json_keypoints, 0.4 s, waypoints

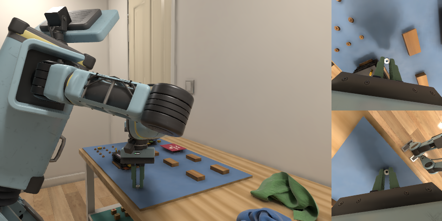R 299 -252 22, -6 -10 -99, -86 51 0, 13. L 438 52 62, 0 0 -100, 79 -61 0, 15. Base. Camera -22 -947 358, 52 85 -11, 85 -53 1
{"right": {"points": [306.1, -239.6, 141.7, 313.2, -260.1, 22.5, 284.9, -243.2, 22.4]}, "left": {"points": [437.7, 52.2, 182.4, 451.6, 41.7, 62.4, 424.3, 63.0, 62.4]}, "base": [0.0, 0.0, 0.000]}

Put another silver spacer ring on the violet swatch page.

{"right": {"points": [306.0, -239.6, 141.7, 307.6, -256.8, 22.5, 290.4, -246.6, 22.5]}, "left": {"points": [399.4, 38.0, 221.2, 408.1, 33.7, 101.2, 389.7, 42.7, 101.3]}}
